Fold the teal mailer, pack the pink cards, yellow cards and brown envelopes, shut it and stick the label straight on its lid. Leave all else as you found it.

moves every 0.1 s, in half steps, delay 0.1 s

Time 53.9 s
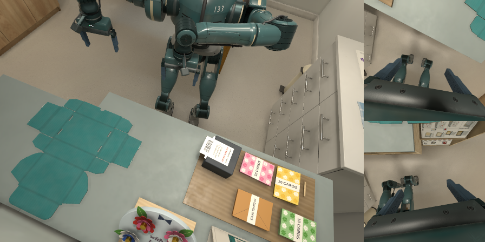C561 R429644414500600500401500516110e402614478 L511645375501600500401500516110e585589384

hold
B500498498
B500493492
B500485485
B500478478
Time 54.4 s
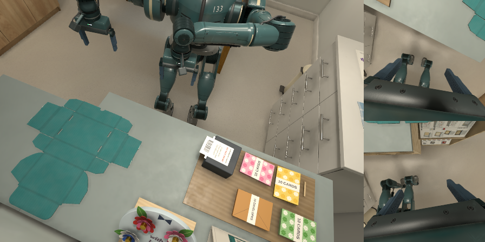C561 R427644416500600500402500518110e401614480 L508645376500600500401500517110e583589383

B499473473
B499469469
B499467467
B499468467
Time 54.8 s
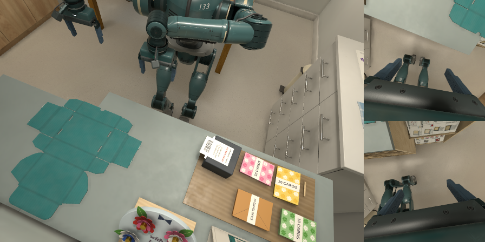C561 R410644428500600500403500526110e391614493 L487645381500600500403500526110e565589382

B499470469
B499474472
B500478477
B500485484
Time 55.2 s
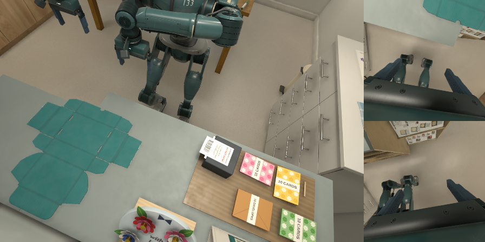C561 R395644441500600500406500534110e380614510 L468645388501600500406501534110e543589383

B500492492
hold
hold
hold
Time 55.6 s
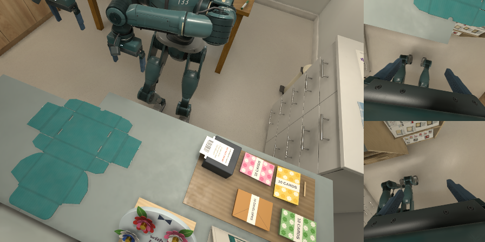C561 R390644446500600500407500537110e377614516 L461645391501600500407501536110e535589384

hold
hold
R500504500 L500504500
R500516500e500516500 L500516500e500516500
R500532500e500534500 L500532500e500534500
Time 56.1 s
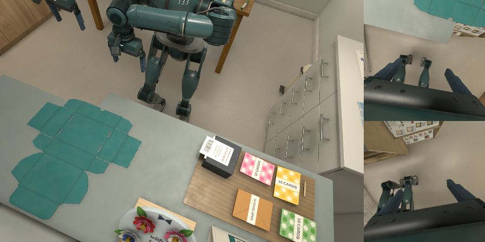C561 R390644446500600500407500537110e377615515 L461645391500600500407500536110e536590384

R500546500e500544500 L500546500e500544500
R500552500e499548502 L500552500e501546498
R500546500e499544502 L500548500e501544498
R500540500e500538500 L500540500e500540500
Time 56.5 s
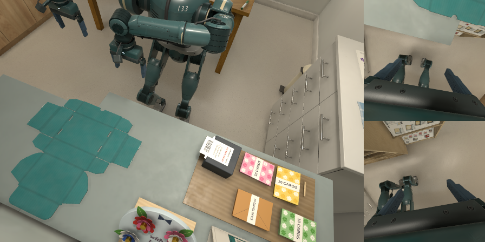C561 R390652446500600500407500537110e377623516 L461653391500600500407500536110e536598383

R500538500e500538500 L500538500e500538500
R500538500e500538500 L500538500e500538500
R500532500e501536498 L500532500e499536502
R500518500e499526498 L500518500e501526502
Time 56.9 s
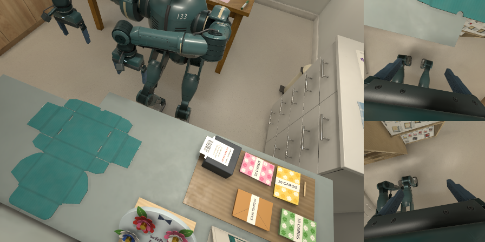C561 R390661446500600500407500537110e377632516 L461662391500600500407500536110e536607383

hold
R500500500
L500500500
hold
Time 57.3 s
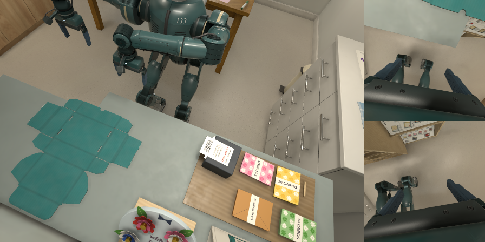C561 R390664446500600500407500537110e377635515 L461666391500600500407500536110e536610384

hold
hold
L496502505503496503500
L488502511508488507500
L480500517516480509500e502502499
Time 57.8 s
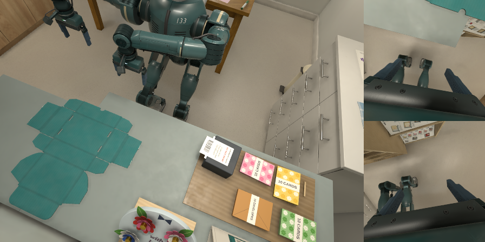C561 R390665446500600500407500537110e377635515 L461666392500600501406499535110e536611383

L473496521523474513500e502502499
L467492528528466517500e505504497
L459488532535456517500e506506495
L448480533542448519500e508508494
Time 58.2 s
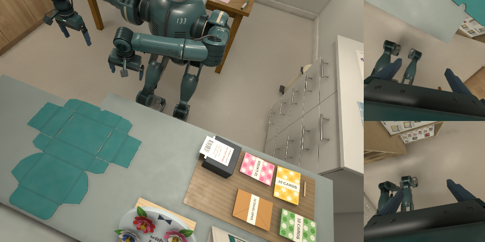C561 R390665446500600500407500537110e377635515 L454665397486597519402484510110e536611383

L441470530551442519500e508508494
L434456524559434518500e511510493
L429442514568428516500e511512493
L425432498577422515500e511514491
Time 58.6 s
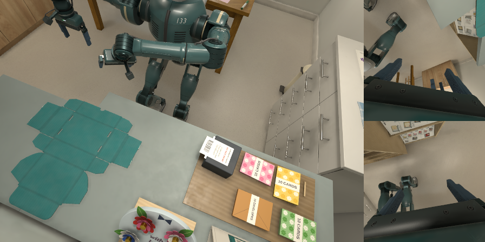C561 R390664446500600500407500537110e377635515 L440657403459581542413478456110e538613382

L425422479584418511500e514518489
L426410455593416509500e513514491
L431406429604416508500e513516491
L443410399612416509500e513514491
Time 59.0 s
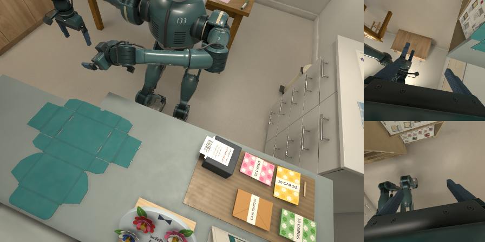C561 R390665446500600500407500537110e377635515 L424639397424545547457520412110e540616380

L457416372620418509500
L475430348622420510500
L491446330625422515500
L502462327617424521500
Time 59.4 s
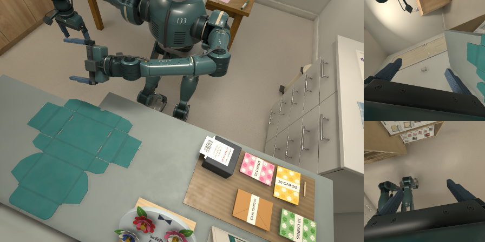C561 R390665446500600500407500537110e377635515 L416622367401508514501588452110e543619379

L512480328608426522500
L526500337603428525500
L544522346601428526500
L557542365595432524500
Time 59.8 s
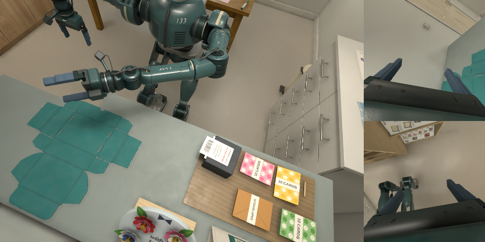C561 R390665446500600500407500537110e377635515 L420620331408501460488594531110e542620378

L566556386589434525500
L569566408582436525500e487508500
L569574431577440523500e487508500
L566570453567444520500e489506501
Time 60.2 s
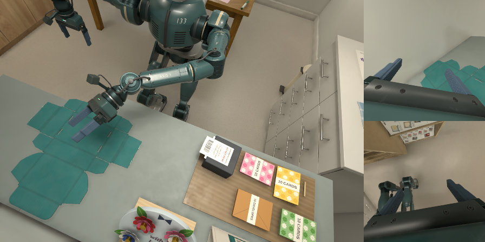C561 R390665446500600500407500537110e377635515 L435632307435524428447553566110e539622378

L564572469562446517500e489502503
L558566482554452514500e489500503
L548556494547458512500e491502503
L541548502539464510500e493500502
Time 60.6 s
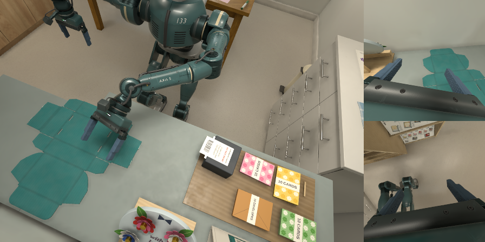C561 R390665446500600500407500537110e377635515 L448647302459550424418516555110e537622379

L531538507529472507500e495498503
L524528505524478505500
L515518505516486503500
L510510503508494500500
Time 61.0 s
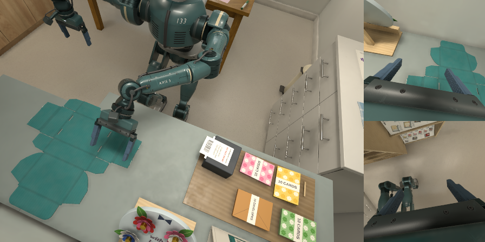C561 R390665446500600500407500537110e377636515 L455655303471564429408501539110e536623379

L504502501502498501500
hold
hold
hold
hold
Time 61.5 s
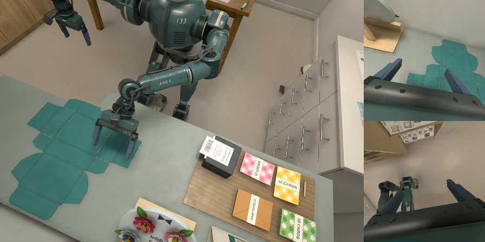C561 R390665446500600500407500537110e377635515 L455655303472566430407500537110e536623379

R503500497499502498500
R507500492497506495500
R515498486497510491500
R521496479494514486500
R527496473493520481500
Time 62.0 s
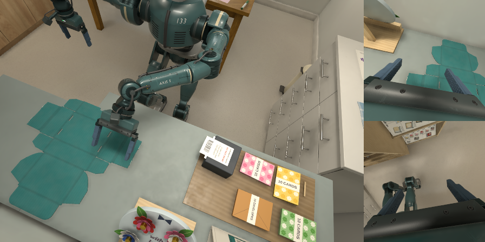C561 R391664445504600498409504541110e377635515 L455655303472565430407500537110e536623379

R535492467492526477500
R542486456492532470500
R548482450492538464500
R552476445494542458500
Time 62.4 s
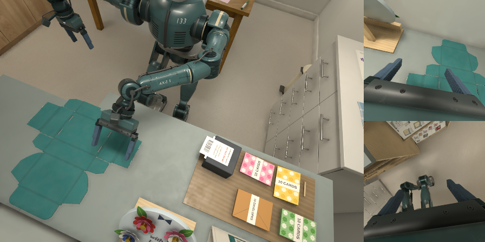C561 R399662437520597491420522556110e376632512 L455655303472565430407500537110e536623379

R556466438497548453500
R559456430502554446500
R558448424506558439500
R556438417510560432500
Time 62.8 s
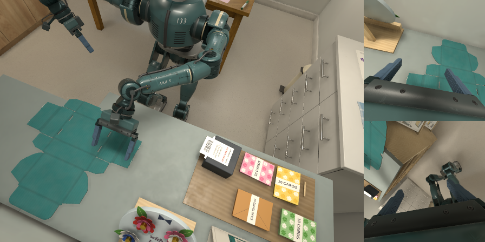C561 R409657426543588479451542576110e376628508 L455655303472565430407500537110e536623379

R548426410516564425500
R537418405522566419500
R524414401528564412500
R508412396532564407500
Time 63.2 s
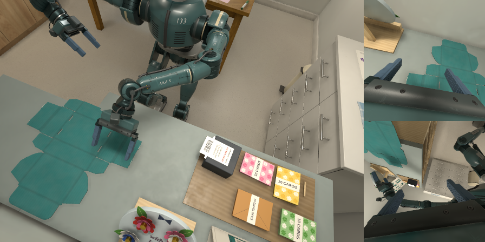C561 R422640404570556457524539589110e376624501 L455655303472565430407500537110e536623379

R493412391538564403500
R473416388542560394500
R451422385545560386500
R427432382544560382500
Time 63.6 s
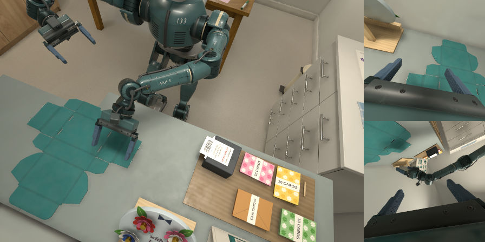C561 R421621381572518433569477568110e376621491 L455655303472565430407500537110e536623379

R408446383540558380500
R392462386536558379500
R384484400532556386500
R384504415528554392500
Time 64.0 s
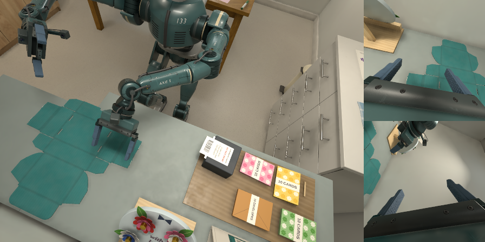C561 R402608355539491409534409524110e377621480 L455655303472565430407500537110e536623379

R392526430525552397500
R400548443526552399500
R415566458527550404500
R433576472525546411500
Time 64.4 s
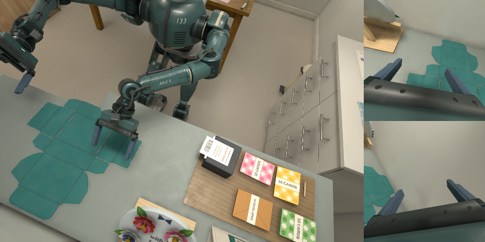C561 R378613339495498400461408504110e380622468 L455655303472565430407500537110e536623379

R451586483523544415500
R469588493523540423500e515504463
R484588499523538432500
R497582503522534440500
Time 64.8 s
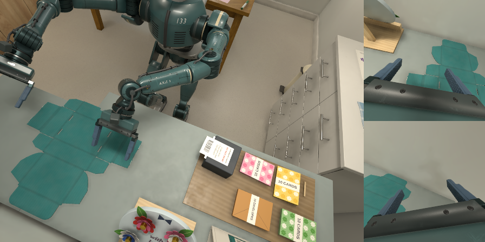C561 R368628334473523407418443510110e383624459 L455655303472565430407500537110e536623379

R507574506521530446500
R512564510518526453500
R514554510517522463500
R516542509515516471500
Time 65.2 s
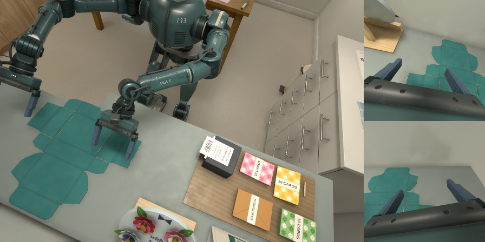C561 R368647335469553421405485528110e386626453 L455655303472565430407500537110e536623379

R512530508511512478500
R509520505507508485500 L500500500
R506510502504504493500
R502504501
